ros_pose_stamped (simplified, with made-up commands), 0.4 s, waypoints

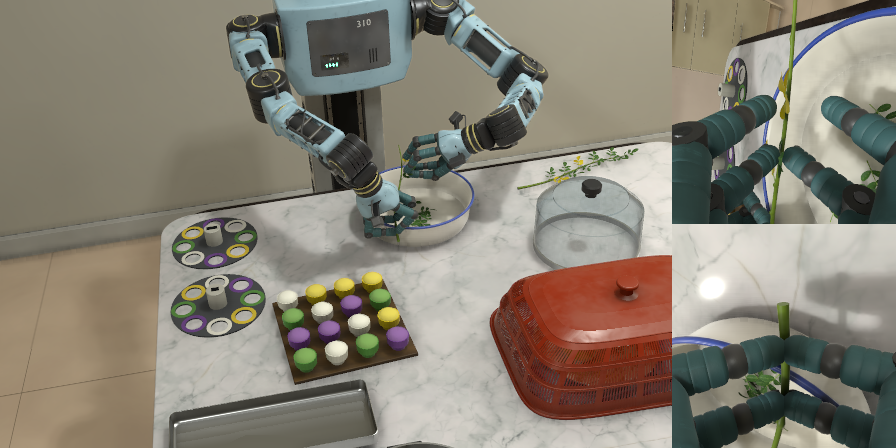R 608 -12 815, -10 41 -91, -21 -90 -38, 0, tips 19 -6 109, 19 6 109, -19 6 109, -19 -6 109. L 471 55 878, -36 -81 -46, -15 54 -83, 26, tips 18 30 131, 19 -12 131, -19 -10 132, -19 7 130. Base. Camera 1951 -304 1786, -82 10 -57, 18 98 -9
right_pose: {position: {x: 0.6075, y: -0.0125, z: 0.8151}, orientation: {x: -0.972, y: 0.091, z: 0.068, w: 0.203}}
right_gripper: {position: 0.0000}
right_thumb: {thumb_x: 0.0186, thumb_y: -0.0058, thumb_z: 0.1090}
right_index: {index_x: 0.0186, index_y: 0.0064, index_z: 0.1090}
right_middle: {middle_x: -0.0186, middle_y: 0.0059, middle_z: 0.1089}
right_ring: {ring_x: -0.0186, ring_y: -0.0061, ring_z: 0.1089}
left_pose: {position: {x: 0.4709, y: 0.0555, z: 0.8781}, orientation: {x: -0.024, y: -0.855, z: 0.479, w: 0.195}}
left_gripper: {position: 0.0261}
left_thumb: {thumb_x: 0.0185, thumb_y: 0.0301, thumb_z: 0.1309}
left_index: {index_x: 0.0186, index_y: -0.0123, index_z: 0.1312}
left_middle: {middle_x: -0.0186, middle_y: -0.0101, middle_z: 0.1316}
left_ring: {ring_x: -0.0186, ring_y: 0.0068, ring_z: 0.1297}
base: {forward: 0.0000, left: 0.0000, turn_left: 0.000}

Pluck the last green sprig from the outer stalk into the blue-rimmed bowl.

right_pose: {position: {x: 0.6070, y: -0.0122, z: 0.8143}, orientation: {x: -0.973, y: 0.091, z: 0.067, w: 0.202}}
right_gripper: {position: 0.0003}
right_thumb: {thumb_x: 0.0186, thumb_y: 0.0001, thumb_z: 0.1048}
right_index: {index_x: 0.0186, index_y: -0.0056, index_z: 0.0971}
right_middle: {middle_x: -0.0186, middle_y: -0.0039, middle_z: 0.1015}
right_ring: {ring_x: -0.0186, ring_y: 0.0040, ring_z: 0.1017}
left_pose: {position: {x: 0.4705, y: 0.0535, z: 0.8821}, orientation: {x: -0.090, y: -0.854, z: 0.491, w: 0.145}}
left_gripper: {position: 0.0264}
left_thumb: {thumb_x: 0.0185, thumb_y: 0.0303, thumb_z: 0.1309}
left_index: {index_x: 0.0186, index_y: -0.0127, index_z: 0.1306}
left_middle: {middle_x: -0.0186, middle_y: -0.0027, middle_z: 0.1292}
left_ring: {ring_x: -0.0186, ring_y: -0.0004, ring_z: 0.1272}
base: {forward: 0.0000, left: 0.0001, turn_left: 0.000}
